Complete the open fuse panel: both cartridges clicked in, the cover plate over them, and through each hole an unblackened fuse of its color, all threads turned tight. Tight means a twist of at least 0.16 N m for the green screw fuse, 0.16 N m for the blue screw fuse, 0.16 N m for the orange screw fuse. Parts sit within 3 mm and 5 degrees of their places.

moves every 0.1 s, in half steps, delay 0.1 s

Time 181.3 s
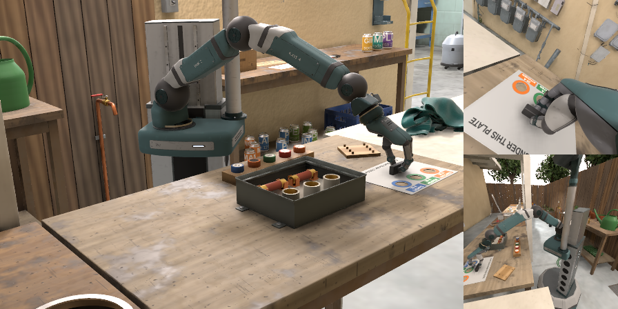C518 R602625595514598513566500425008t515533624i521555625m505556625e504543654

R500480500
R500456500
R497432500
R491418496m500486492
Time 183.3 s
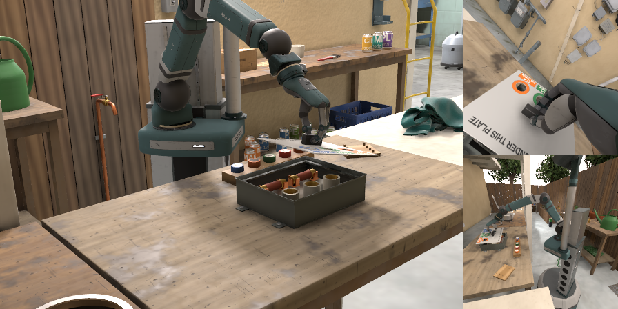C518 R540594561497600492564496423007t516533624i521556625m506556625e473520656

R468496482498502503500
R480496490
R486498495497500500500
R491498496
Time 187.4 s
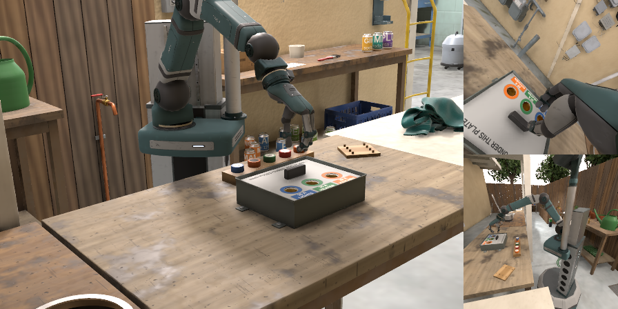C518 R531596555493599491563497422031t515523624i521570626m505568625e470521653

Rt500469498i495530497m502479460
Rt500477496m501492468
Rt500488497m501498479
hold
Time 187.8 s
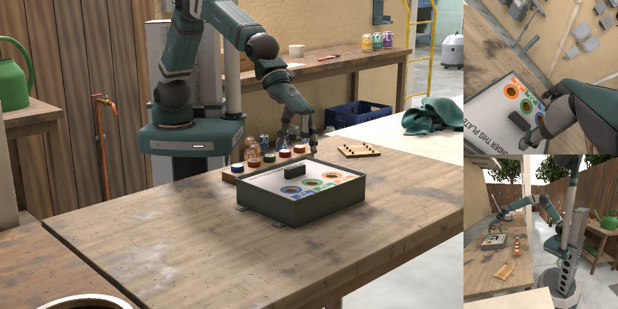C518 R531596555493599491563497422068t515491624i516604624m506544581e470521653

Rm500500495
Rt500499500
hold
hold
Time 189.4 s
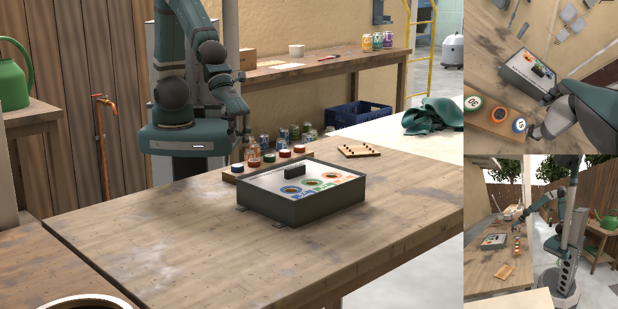C518 R498605591498600498545499411029t515516624i515576625m507544574e450507685

R497524500502500501500t500504500i500496500m499500500
R498514499t499494501i499509501
R498506499t499488502
R500502500m500500501
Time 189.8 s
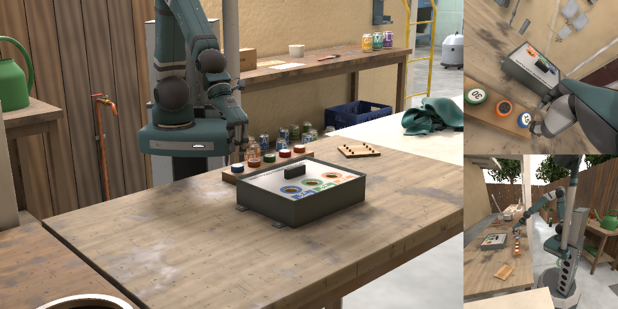C518 R497609591498600498545500411021t515522624i515572625m506544574e451508683

hold
R500500500
hold
hold
R500514500
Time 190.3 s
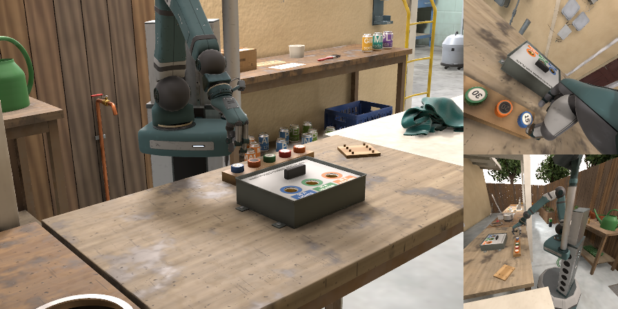C518 R497610591498600498545500411028t515517625i515576625m506544574e451508682

R500528500
R501536498
R500538500
R500534500
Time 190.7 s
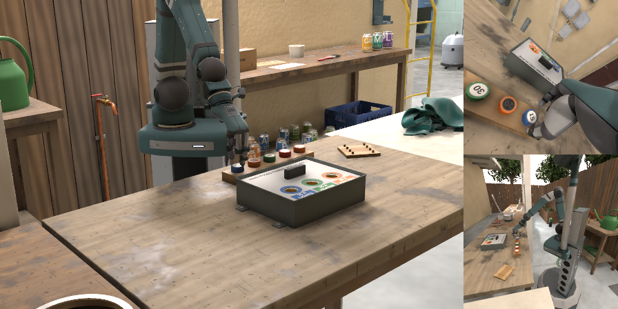C518 R497616591498600498545500411028t515517625i515576625m506544574e453508679

R500524500501502498500
R500512500
R500504500500500500500
hold
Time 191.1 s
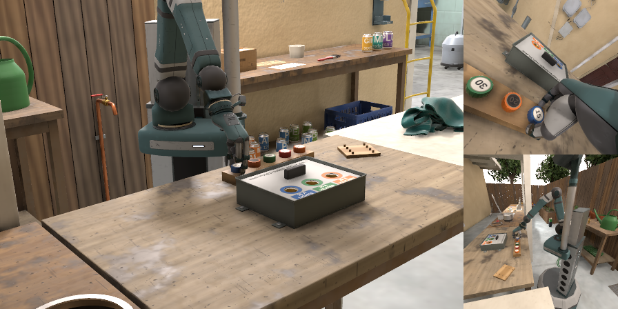C518 R497620591498600499544500410028t515517625i515576625m506544574e455509676

hold
Rt500506500i500496500
hold
Rt500506500i500496500
Rt501500500i500496500
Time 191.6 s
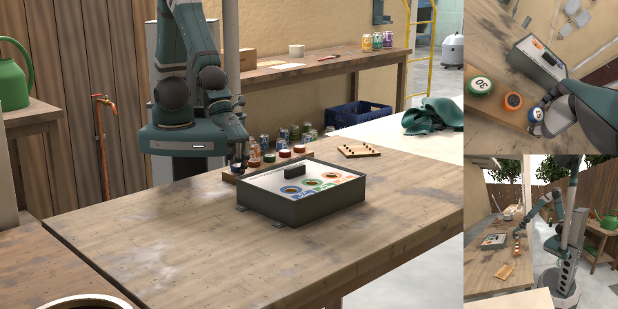C518 R497620591498600499544500410022t515521625i515573625m506544574e455509675

Rt500498500i500496500
Ri500496500
Ri500496500
Ri500496500
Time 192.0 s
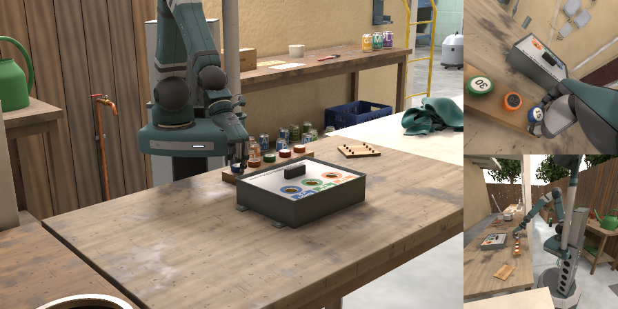C518 R497620591498600499544500410021t515520625i515569625m506544574e455509675

Rt500502500i500501500
Rt500506499i500497499m500500499
Rt501510498i501493498m500500497
Rt501511498i501490498
Rm500500497
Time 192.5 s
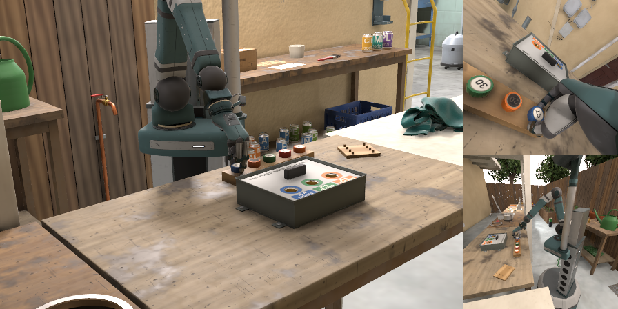C518 R497620591498600499544500410018t515523624i515568625m506544572e455509675

Ri501490498m500500497
Rm500500497
Rm500500497
Rm500500497
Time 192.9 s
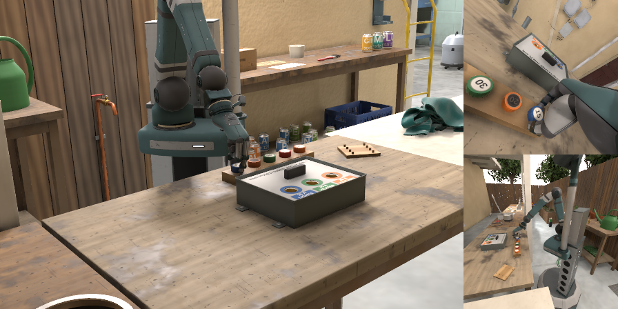C518 R497620591498600499544500410017t515523624i515567625m506544569e455509675

R499496502
R499476502m500500497
R500454500
R500428500m500500497
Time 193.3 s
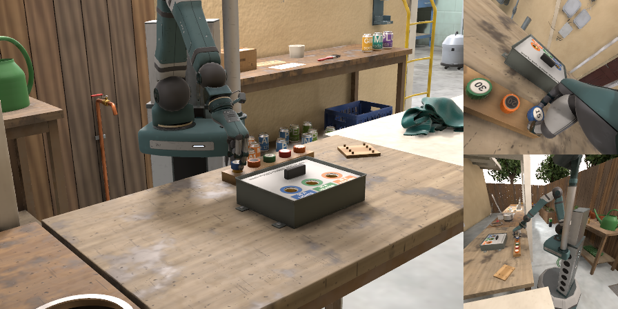C518 R497615591498600499544500410017t515523624i515567625m506544565e453508679

R502410497
R511408478
R523420455m500501499
R536450430
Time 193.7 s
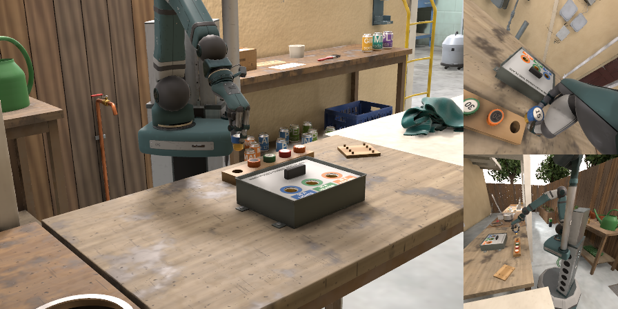C518 R500596586498600499544500410017t515523624i515567625m506544563e451508684

R545480414
R547496408500500500500
R548500406
R548500406
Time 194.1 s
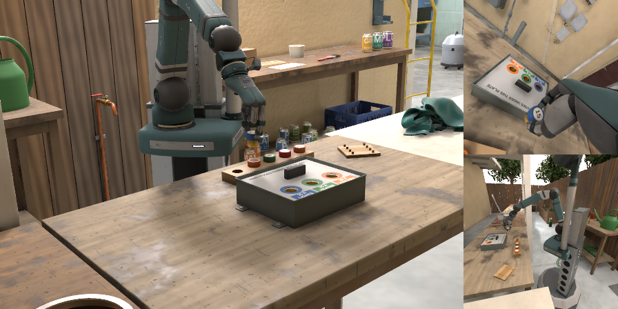C518 R508593569498600500544501410018t515523624i515567625m506545563e457510671

R548502406
R549502405
R549502405498498499500
R546514412
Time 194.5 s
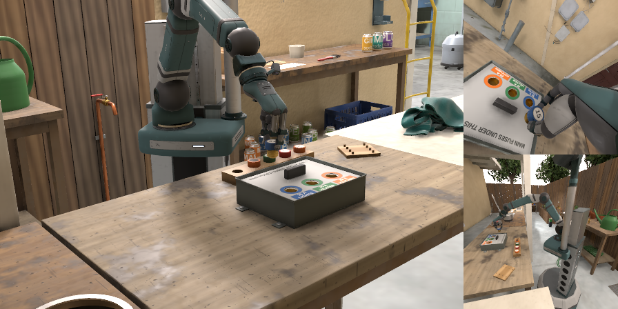C518 R519593548498600500545501411018t515523624i515567625m506545563e466520652

R540528423498500499500
R525538451
R511542478
R502528497
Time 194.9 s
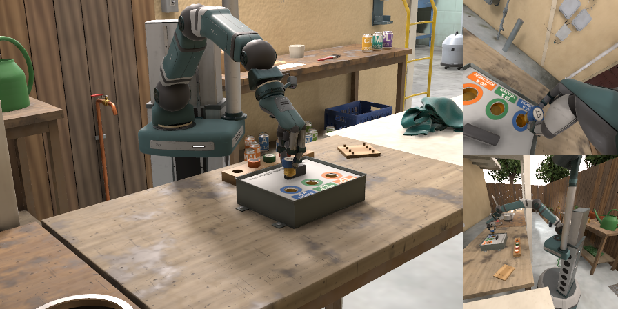C518 R526600534498600501545501411018t515523624i515567625m506545563e473533638

R500516500
R500508500
R500504500
hold
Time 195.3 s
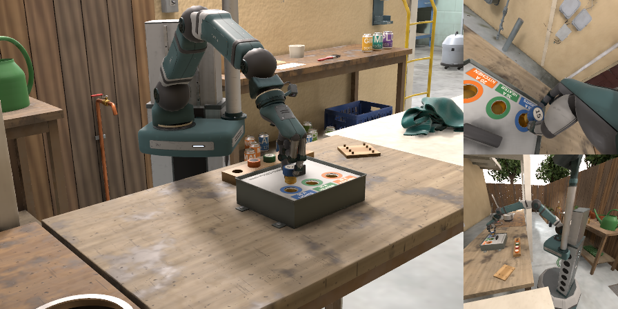C518 R526603534498600500545501411018t515523624i515567625m506545563e473534637

hold
hold
R500510500
R499520502
R499524502
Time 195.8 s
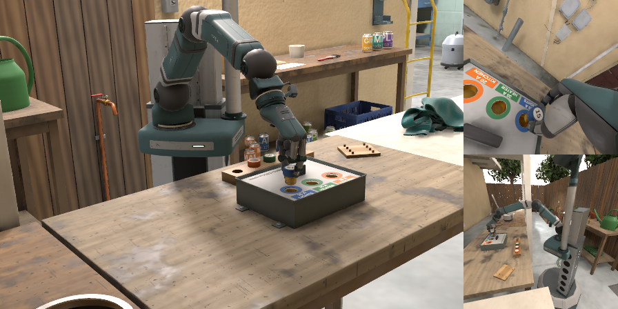C518 R526604534498600500545500411018t515523624i515567625m506545563e473534637

R499520502498500499500
R500518500
R500514500
hold
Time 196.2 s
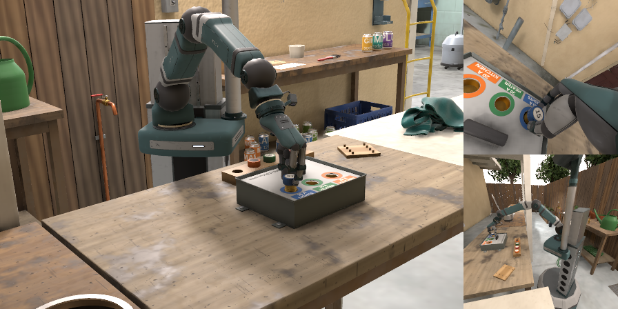C518 R526609534499600499545500411018t515523624i515567625m506545563e474535636

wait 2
Rt501505499i501495499m500500501
Rt500496500i500504500m500500502
Rt498495500i502505500m500500503
Rt492497500i508503500m500500503
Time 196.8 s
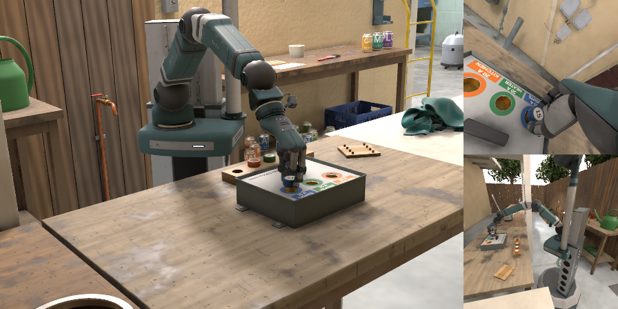C518 R526610534499600499545500411022t515521624i516570625m506545564e474535636

Rt485502500i514497500
Rt482508500i516492500m500500502
Rt487510500i511491500
Rt497511500i503491499m500500502
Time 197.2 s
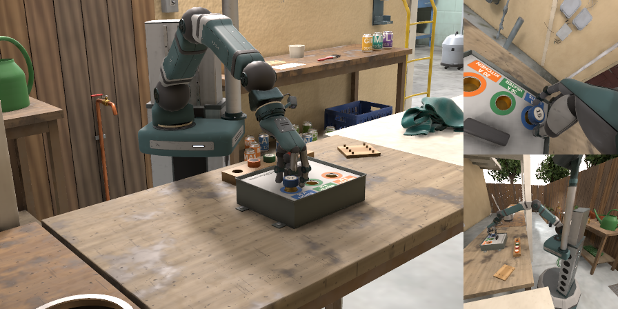C518 R526610534499600499545500411017t498524625i531567625m506545567e474535636

Rt506512500i496489498
Rt510512499i493488497
Rt511507500i494491498
Ri494492498
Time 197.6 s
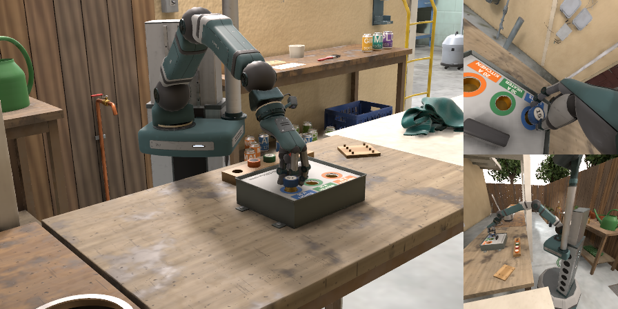C518 R526610534499600499545500411004t500533624i531560625m506545568e474535636

Rt510504499i493493497
Rt511504499i492493497m500500501
Rt512505498i492493496
Rt513506498i492492497
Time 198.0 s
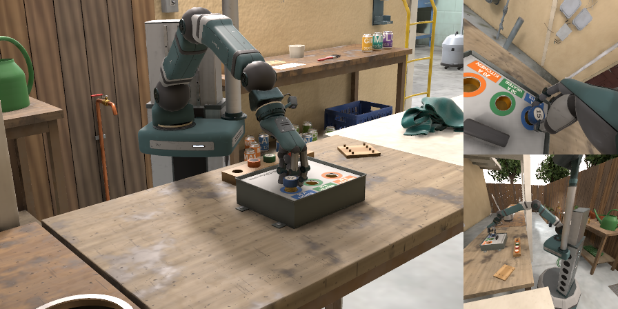C518 R526610534499600499545500411010t503529625i527563626m506545569e474535636

Rt512508497i492491496
Rt511509498i493490497
Rt510511497i495489497
Rt504498500i497501500
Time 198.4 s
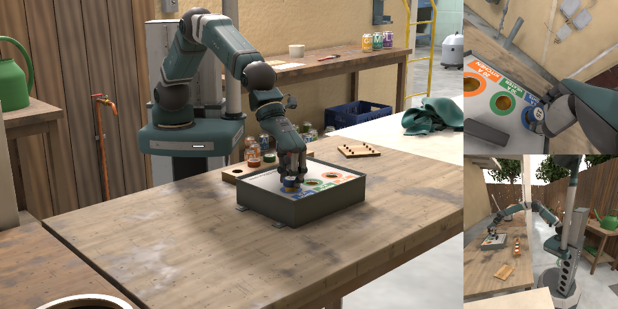C518 R526610534499600499545500411016t512524625i517567625m506545569e474535636

Rt502495500i499504500
Rt500495500i500504500
Rt495497500i505503500
Rt488501500i512499500
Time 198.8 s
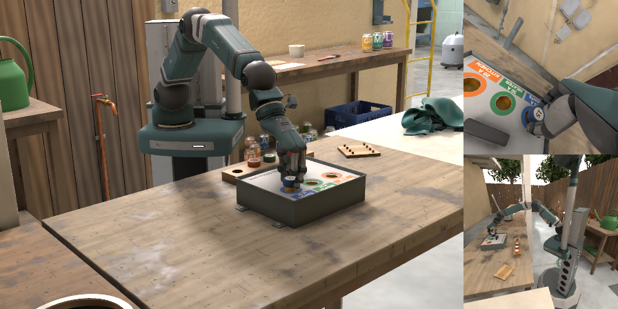C518 R526610534499600499545500411023t514520625i516571625m506545569e474535636

Rt483506500i517494500
Rt484509500i514492500
Rt493510500i507491499
Rt503512500i498489498
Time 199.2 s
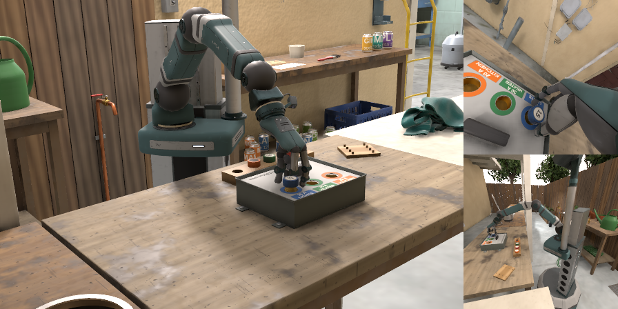C518 R526610534499600499545500411015t496525625i533565626m506545569e474535636

Rt509513499i493487497
Rt511508500
Ri494492498
Rt511506499i494493497
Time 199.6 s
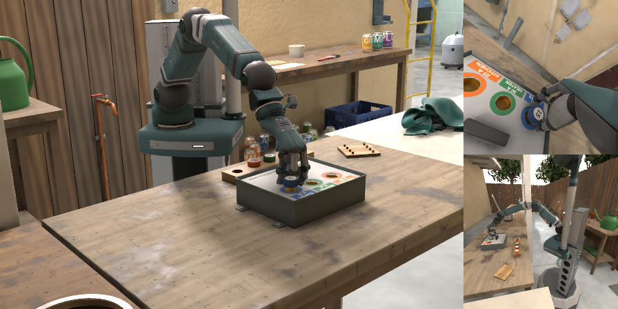C518 R526610534499600499545500411006t499531625i532560625m506545569e474535636

Rt511506499i492493497
Rt513506498i492493496
R497500500t513507498i491493497
R497500500t513509498i492492497
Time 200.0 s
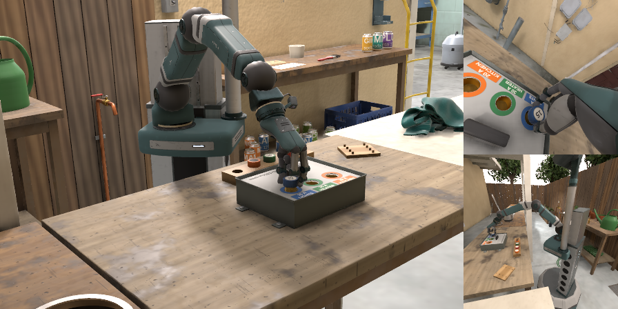C518 R526610534499600499545500411012t504527624i526564625m506545569e474535636

Rt513510497i493491497
Rt511511497i495489497
Rt506499500i496501500
Rt503497500i498503500
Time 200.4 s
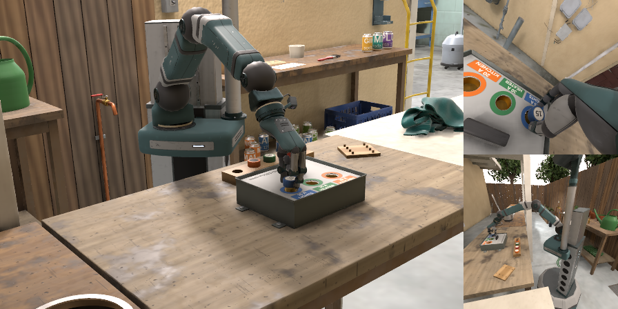C518 R526610534499600499545500411017t513524625i516567625m506545569e474535636

Rt501495500i499505500
Rt498496500i503503500
Rt490499500i509500500
Rt484505500i515495500
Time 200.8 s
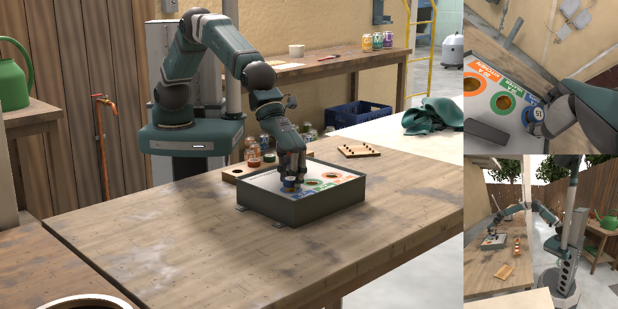C518 R526610534499600499545500411024t514519625i517572625m506545569e474535636

Rt483509500i516492500
Rt490510499i510491499
Rt499511500i501490499
Rt507512499i495488497
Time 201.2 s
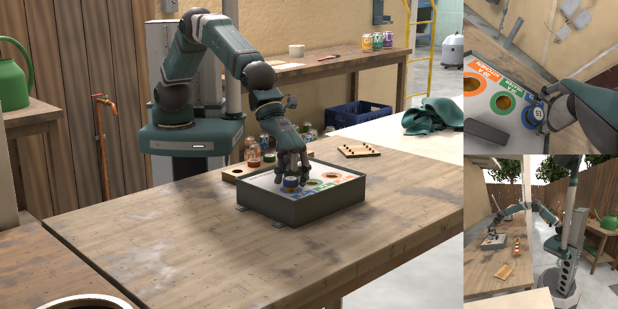C518 R526610534499600499545500411011t496528625i534563625m506545569e474535636

Rt510512499i493488497
Rt510507500i494491498
Rt509503500i493492498
Rt510503500i493493497
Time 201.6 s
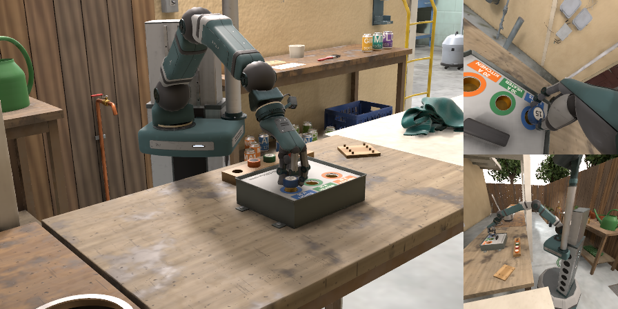C518 R526610534499600499545500411004t500533624i532560625m506545569e474535636

Rt511504498i492493496
Rt512505498i492492496
Rt512506498i491492497
Rt512508498i492491497
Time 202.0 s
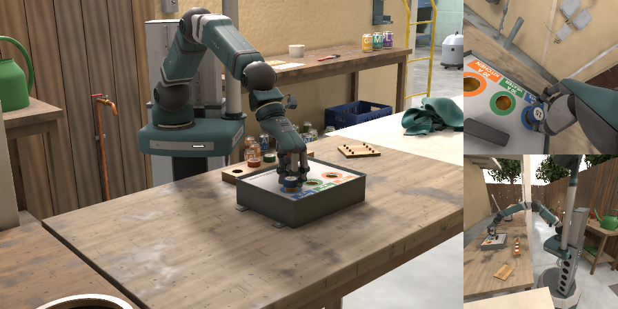C518 R526610534499600499545500411012t506528624i525565625m506545569e474535636

Rt511510498i493490497
Rt510511497
Rt504497500i497502500
Rt501495499i499504499
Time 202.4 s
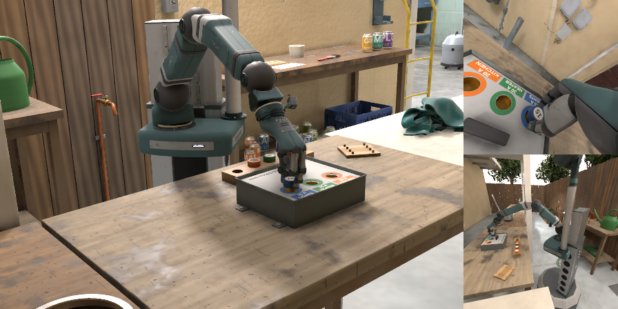C518 R526610534499600499545500411017t514524625i516568625m506545569e474535636

Rt499495500i501504500
R500500500t493497500i506502500
Rt486502500i513498500
Rt483507500i517493500
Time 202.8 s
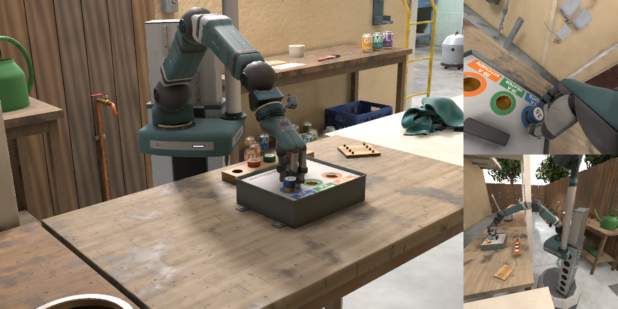C518 R526610534499600499545500411024t511519625i519571625m506545569e474535636

Rt487510500i513491500
Rt495510500i505491499
Rt504512499i496489498
Rt509513499i493488497
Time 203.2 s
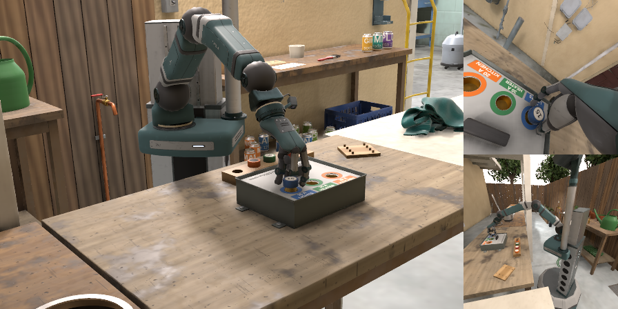C518 R526610534499600499545500411007t497531625i533561625m506545569e474535636

Rt511507500i494491498
Ri494492498
Rt511506499i493493497
Rt511506499i492493497
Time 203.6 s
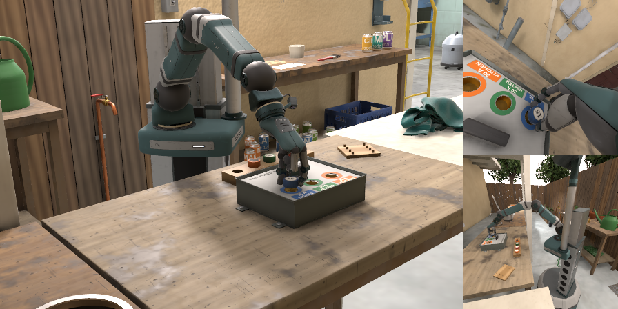C518 R526610534499600499545500411008t500530625i531561625m506545569e474535636

Rt512507498i492493496
Rt513508498i492492497
Rt513509498i492491497
Rt513510497
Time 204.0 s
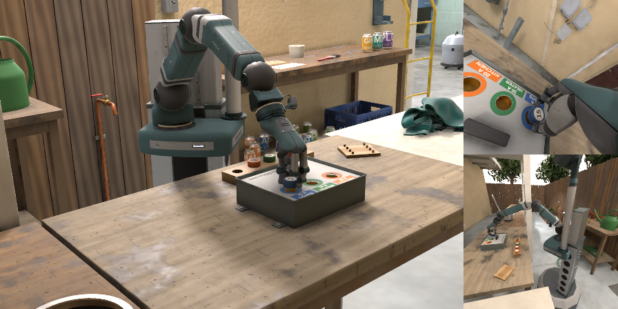C518 R526610534499600499545500411014t506526625i523565625m506545569e474535636

Rt511511497i495489497
Rt505499499i496501499
Rt503497500i498504500
Rt502496500i500505500
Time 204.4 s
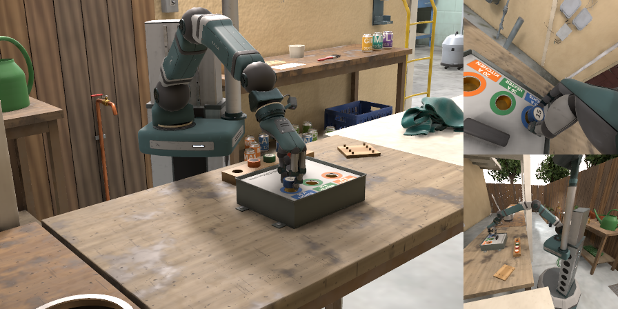C518 R526610534499600499545500411019t514523624i515568625m506545569e474535636

Rt497497500i504503500
Rt489500500i511500500
Rt483505500i516495500
Rt483509500i515492500
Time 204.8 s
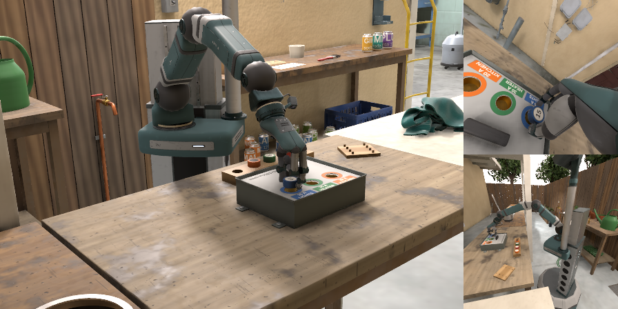C518 R526610534499600499545500411023t508520625i522571626m506545569e474535636

Rt491510500i508491500
Rt501511500i500489499
Rt509513499i494488497
Rt510512499i493488496
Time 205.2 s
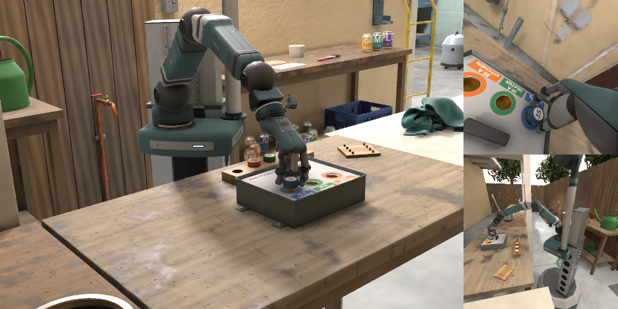C518 R526610534499600499545500411006t498532625i533560625m506545569e474535636

Rt510506500i493492497
Rt509503500
Rt510504499i492493497
Rt511505498i492493496
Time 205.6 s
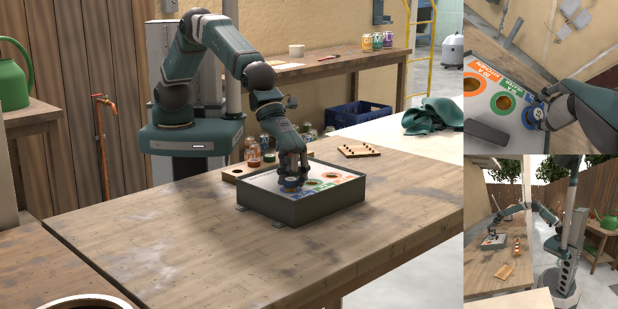C518 R526610534499600499545500411008t502531625i529562625m506545569e474535636

R499500502t512506498i491492496
Rt512507498i492491497
Rt512508498i493490497
Rt511510497i495489497
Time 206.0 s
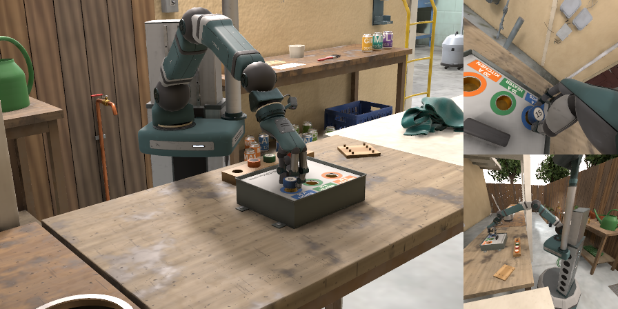C518 R526610534499600499545500411015t508526625i521567626m506545569e474535636

Rt509511497
Rt503497500i498502500
Rt501495500i499505500
Rt499495500i502504500
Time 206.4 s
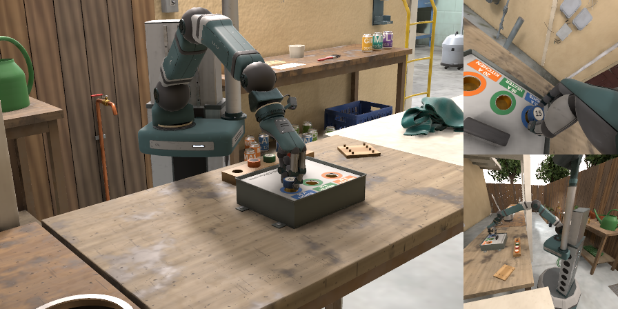C518 R526610534499600499545500411019t514523625i516569626m506545569e474535636

Rt493498500i508501500
Rt485503500i514497500
Rt482508500i516492500
Rt488509500i511492500
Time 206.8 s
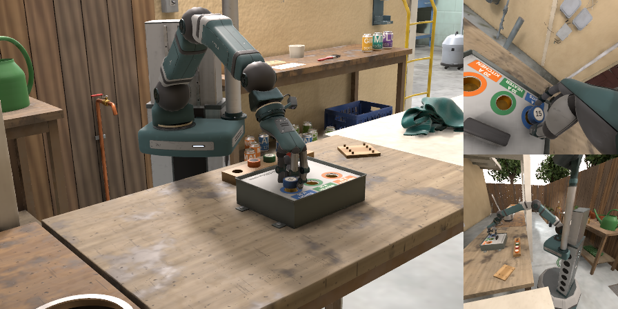C518 R526610534499600499545500411021t504521625i526570626m506545569e474535636

Rt497510500i503490499
Rt506512499i495489497
Rt510513499i493488497
Rt510507500i494491498
